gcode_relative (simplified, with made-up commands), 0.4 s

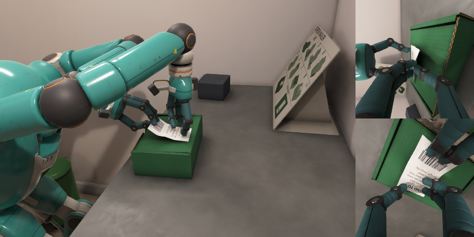R 589 -105 955, -7 1 -100, -43 90 4, 30, tips 0 -24 146, 12 23 146, -12 23 146. L 511 -96 966, 88 -11 -46, -46 6 -89, 0, tips 0 5 143, 12 -6 146, -12 -5 146. Base. Camera 657 -793 1321, -10 89 -44, 100 7 -7

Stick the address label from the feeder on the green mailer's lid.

T1 G91 G1 X-0.2 Y0.4 Z-12.6 A0.0 B0.0 C0.0 S29.7
T2 M100 (thumb) 0.0 0.1 1.0
T2 M100 (index) 0.0 1.1 -1.0
T2 M100 (middle) 0.0 1.1 -0.1
